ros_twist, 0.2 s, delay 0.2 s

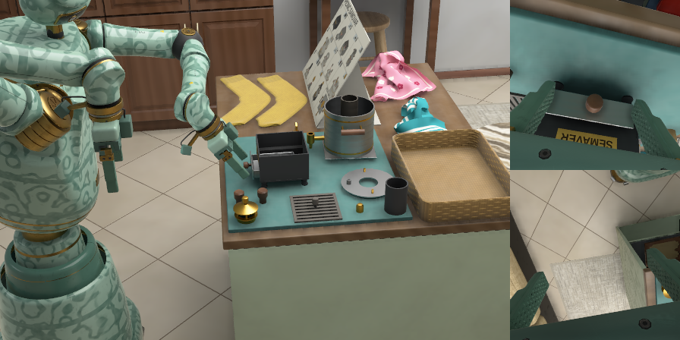R 268 -392 285, 0 0 -100, 0 100 0, 110. L 537 -10 55, 56 -1 -83, 3 100 1, 86. Base. Camera 470 -1680 1024, 5 86 -51, 100 -8 -4

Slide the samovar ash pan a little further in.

right_twist: {linear: {x: 0.000, y: 0.000, z: 0.000}, angular: {x: 0.00, y: 0.00, z: 0.00}}
right_gripper: {position: 0.110}
left_twist: {linear: {x: 0.042, y: 0.001, z: 0.002}, angular: {x: 0.00, y: 0.00, z: 0.00}}
left_gripper: {position: 0.084}
cmd_vel: {linear: {x: 0.000, y: 0.000}, angular: {z: 0.00}}
